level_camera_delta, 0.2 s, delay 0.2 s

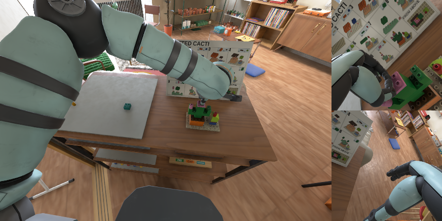R 410 123 254, -4 100 -7, 53 9 85, 81, tips 13 -10 103, 18 89 104, 3 90 105. L 143 356 332, 0 100 0, -14 0 -99, 0, tips 14 -33 91, 16 -43 92, 5 -36 62. Base. Head 7 43. Camera 498, -2 78 63, 100 2 0

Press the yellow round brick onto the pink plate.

R499498497500500500500t500500500 L499485498500500500500t501492495i502509494m500500497 B500500500 E500500
